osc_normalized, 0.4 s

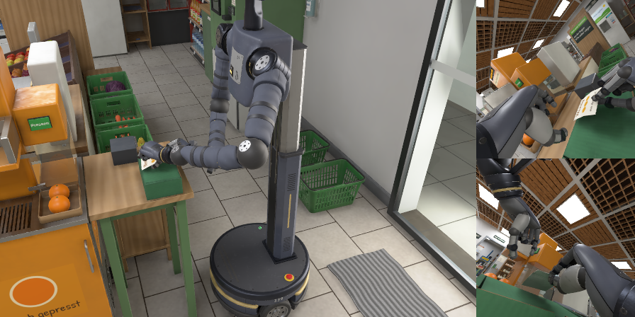R 439 -1 130, 97 -15 -21, 19 -13 97, 0, tips 16 39 124, 18 49 125, 6 45 63, -10 43 56, -22 41 51. L 508 66 157, 32 -47 -82, -46 68 -57, 31, tips 15 -15 124, 15 -78 125, 6 -43 74, -10 -40 66, -21 -39 60. Base. Camera 620 1450 1017, -28 -80 -54, -94 33 -1

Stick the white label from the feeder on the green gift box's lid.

[-0.014, -0.007, 0.004, 0.042, 0.020, 0.062, 1.00, 0.000, 0.000, 0.000, 0.000, 0.000, 0.000, 0.000, 0.000, 0.000, 0.000, 0.000, 0.000, 0.000, 0.000, 0.000, 0.008, -0.050, -0.004, 0.000, 0.000, 0.000, 0.35, 0.000, 0.000, 0.000, 0.000, 0.000, 0.000, 0.000, 0.000, 0.000, 0.000, 0.000, 0.000, 0.000, 0.000, 0.000, 0.000, 0.000, 0.000]
